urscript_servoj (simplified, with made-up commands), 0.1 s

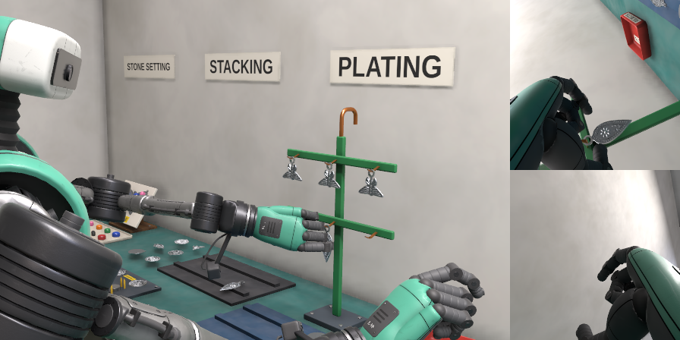R joints 34 102 -54 120 -56 -64 146, 549 -460 205, 93 -21 -30, 29 -9 95, 39, tips 15 9 115, 15 84 116, 7 43 74, -10 41 66, -21 39 59. L joints 81 33 -78 111 2 -55 -7, 631 -8 175, 93 25 -26, -26 97 0, 25, tips 16 -19 107, 16 -75 108, 6 -44 74, -10 -41 65, -21 -39 59. Torso joints 174. Base. Camera 28 -947 497, 44 88 -17, 90 -45 0
right: servoj([0.6010, 1.7812, -0.9489, 2.1018, -0.9840, -1.1140, 2.5518])
right: rq_move(150)
right: set_thumb([0.015, 0.009, 0.115])
right: set_index([0.015, 0.084, 0.116])
right: set_middle([0.007, 0.043, 0.074])
right: set_ring([-0.010, 0.041, 0.066])
right: set_little([-0.021, 0.039, 0.059])
left: servoj([1.4083, 0.5733, -1.3621, 1.9374, 0.0395, -0.9599, -0.1240])
left: rq_move(188)
left: set_thumb([0.016, -0.019, 0.107])
left: set_index([0.016, -0.075, 0.108])
left: set_middle([0.006, -0.044, 0.074])
left: set_ring([-0.010, -0.041, 0.065])
left: set_little([-0.021, -0.039, 0.059])
set_torso([0.174])
set_base([0.000, 0.000, 0.0000])

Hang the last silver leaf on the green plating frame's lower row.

right: servoj([0.6002, 1.7794, -0.9492, 2.1024, -0.9845, -1.1150, 2.5492])
right: rq_move(151)
right: set_thumb([0.015, 0.010, 0.115])
right: set_ring([-0.010, 0.040, 0.065])
left: servoj([1.3850, 0.6444, -1.3779, 2.0431, 0.0070, -0.9927, -0.0927])
left: rq_move(191)
left: set_index([0.016, -0.074, 0.107])
set_base([0.000, 0.000, -0.0002])
